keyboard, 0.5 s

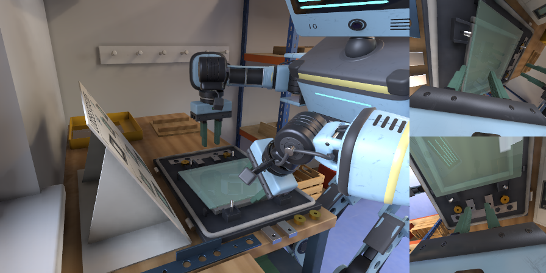R 21 283 720, 1 100 0, -91 0 -41, 31. L 111 316 521, -26 79 55, -33 -61 72, 51. Base. Camera 372, 0 35 94, 100 -1 0

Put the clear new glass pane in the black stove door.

L> d6 r9 s12 x1
